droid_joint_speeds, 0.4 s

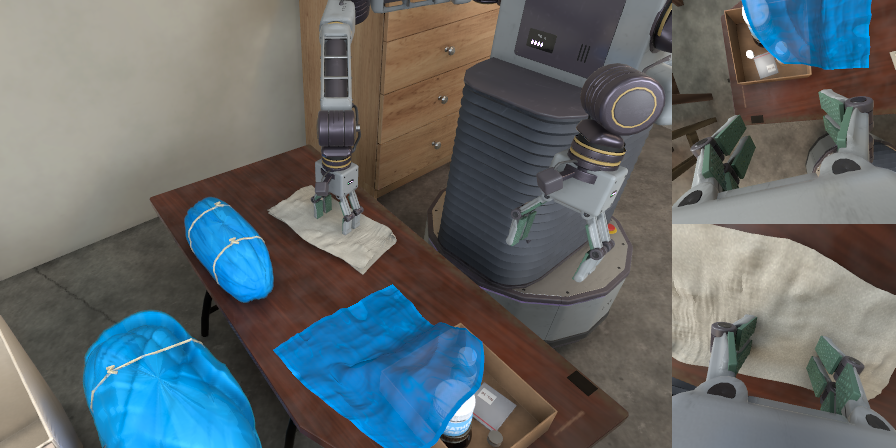R joints 86 35 -111 86 -92 66 43, 603 -163 16, 0 1 -100, 15 -99 0, 77. L joints 123 61 -125 108 -86 72 -131, 582 315 236, 21 1 -98, 8 -100 0, 92. Torso joints 43. Camera 1156 531 724, -48 -61 -63, -78 62 0

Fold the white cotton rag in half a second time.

[-0.01, -0.01, 0.00, -0.01, 0.00, 0.00, 0.00, 0.39, 0.00, -0.01, 0.00, -0.01, 0.00, 0.00, 0.00, 0.18, 0.000]
